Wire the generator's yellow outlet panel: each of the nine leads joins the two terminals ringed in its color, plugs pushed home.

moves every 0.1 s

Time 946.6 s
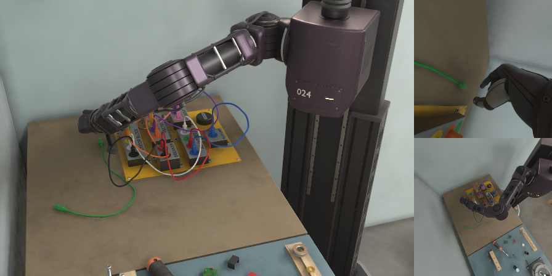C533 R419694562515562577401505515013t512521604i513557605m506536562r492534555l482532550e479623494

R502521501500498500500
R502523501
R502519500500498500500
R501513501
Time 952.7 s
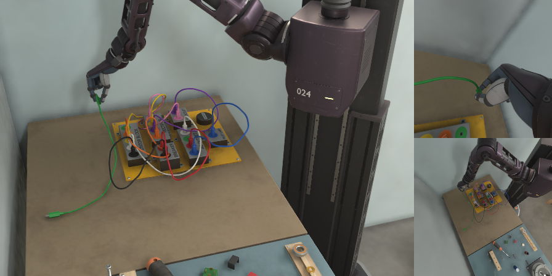C533 R421674574493597477404500528002t513529604i513550606m506538553r491536547l482535543e471573560

R522498503481501506500e503503525
R522499502481501506500t500513496i502487496e501507521
R523501502481501505500t500510497i502490497e498510518
R522502503482501505500e495514516
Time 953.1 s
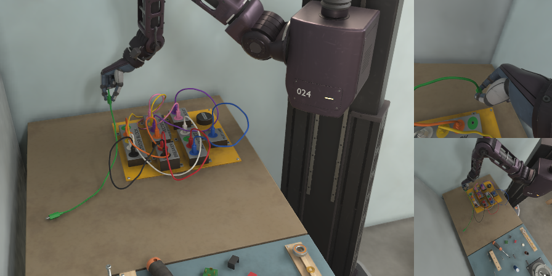C533 R428674574486589456405500530002t513530604i513550606m506538553r491536547l482535543e472575568

R521507502484500505500i502489496e491520513
R519514501487500504500e487527511
R516521501491500503500e485531508
R512524501494500501500e485532505
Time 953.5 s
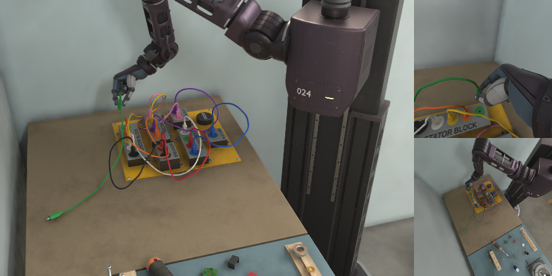C533 R436679575481578440405500530002t513530604i513550606m506538553r491536547l482535543e468584573

R508520501497500501500e489526503
R505513500e493517501
hold
hold
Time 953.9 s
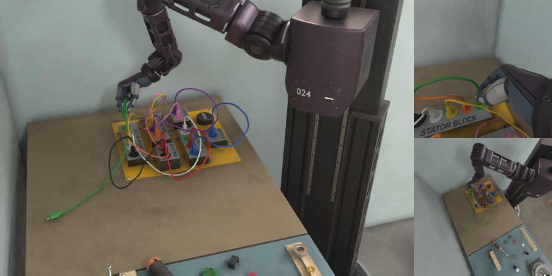C533 R438684575481577439405500530002t513530604i513550606m506538553r491536547l482535543e465591573

hold
hold
hold
R500500499
R500500498
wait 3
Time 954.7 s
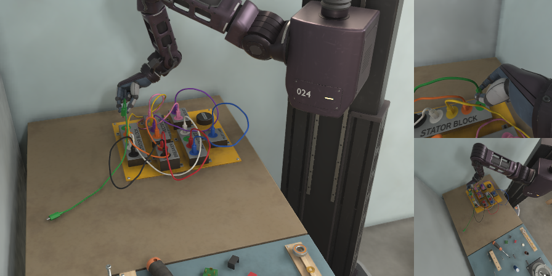C533 R437684575481577439405500530002t513530604i513550606m506538553r491536547l482535543e465591573

R501503499499500498500
R501507500499500496500
R501512500498500494500e496510500
R501515501498500493500e494513497
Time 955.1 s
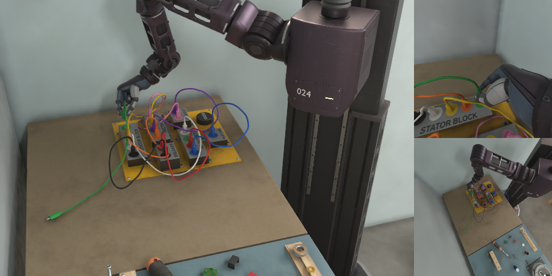C533 R437687575484577438405505530002t513530604i513550606m506538553r491536547l482535543e464593573

R501514500498500493500e495512498
R500511500498500495500i502487496
R500507499499500496500
R501505500
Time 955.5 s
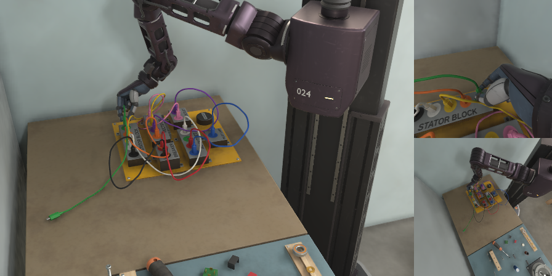C533 R438692575491576435405513530002t513530604i513550606m506538553r491536547l482535543e463596573

hold
R501500499500500500500
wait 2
R500500499
R500501499
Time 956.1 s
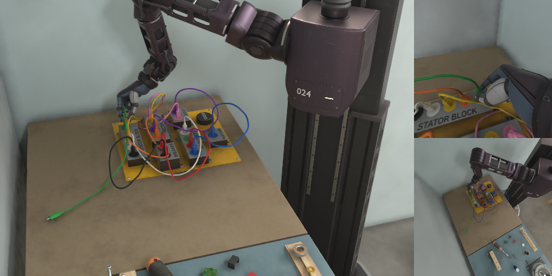C533 R438692575491576435405514530002t513529604i513550606m506538553r491536547l482535543e463597573

R500503499
R501503499
R501503499
hold
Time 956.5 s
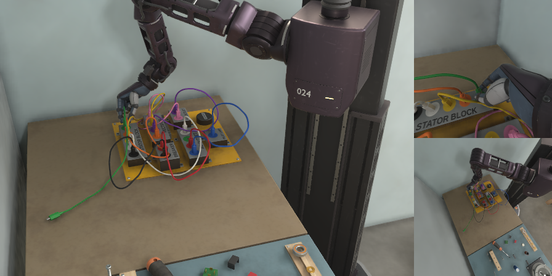C533 R438693575491576435405514529002t514529604i513550606m506538553r491536547l482535543e463597574

R501502500t500512496i502485495
Rt500515495i503483493
Rt500517494i503481492
R501501499t500519493i503479491
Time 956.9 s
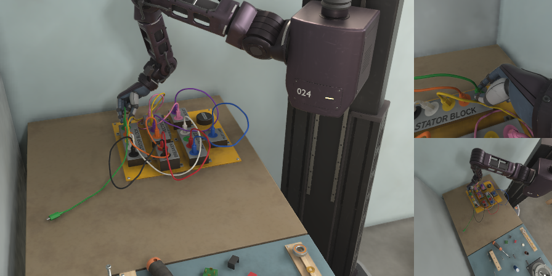C533 R438694575491576435405514530001t515529604i517549606m506538553r491536547l482535543e463598574

Rt500521491i500478489
Rt501523490i497478489
hold
Rt503522491i502477489
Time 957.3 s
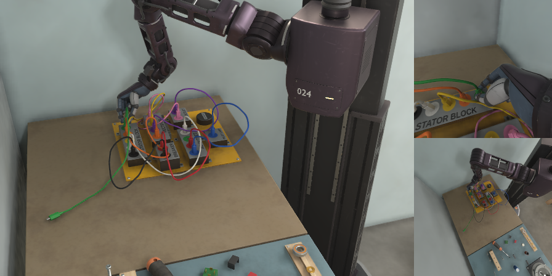C533 R438693575491576435405514529001t512529604i516548606m506538553r491536547l482535543e463598574

Rt503524490i502476488
R500502499500496499500t503525489i503475487
R499502499500492499500i504474487
R499502500500488500500
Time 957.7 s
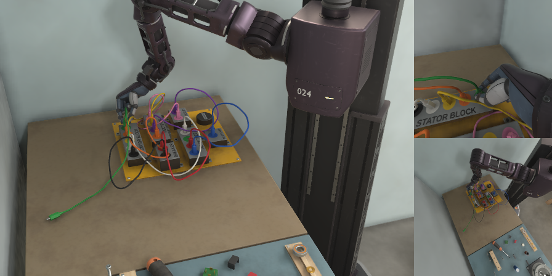C533 R437693575495576435404514523001t513529604i514548606m506538553r491536547l482535543e463598574

R498503500500488500500
R499503500500496500500
R501503499500508500500
R503502498500516500500
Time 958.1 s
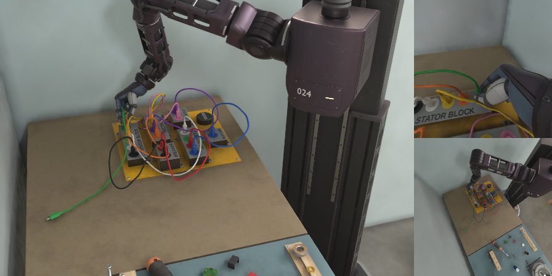C533 R437694576495575434404514523001t515529605i514547606m506538553r491536547l482535543e462599575

R504502498501519499500
R503502498501520499500
R503502499500519499500e498499493
R503502499500509500500
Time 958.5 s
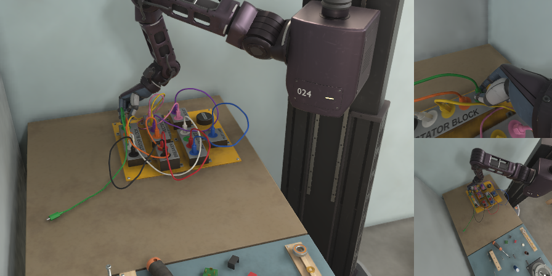C533 R437694575481575437411514543001t515529605i514547606m506538553r491536547l482535543e463597573

R501502499500496500500
R499502499500488500500
R499502500500485499500
R500502500501489499500
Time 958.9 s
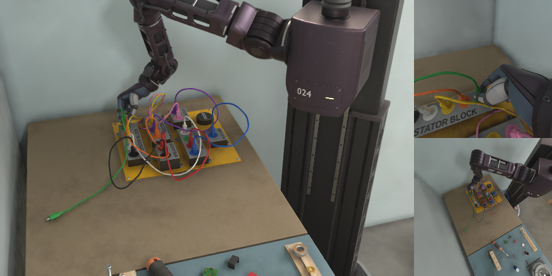C533 R437694576489575435406514532001t515529605i514547606m506538553r491536547l482535543e462599573

R501502499
hold
hold
R501503499500493500500t501530486i505471484
